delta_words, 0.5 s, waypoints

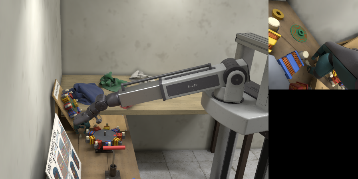R -229 954 1565, -1 97 26, -99 3 -12, 10, tips 15 27 122, 15 68 123, 7 36 87, -8 32 78, -18 32 69. Base. Camera 986, 3 40 92, 100 -7 0

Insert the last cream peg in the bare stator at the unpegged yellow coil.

R left 2 down 11 near 1 tipnear 2 cw 2 tipleft 1 open 1t500501500i500501500m500500500l500500501 B501500500
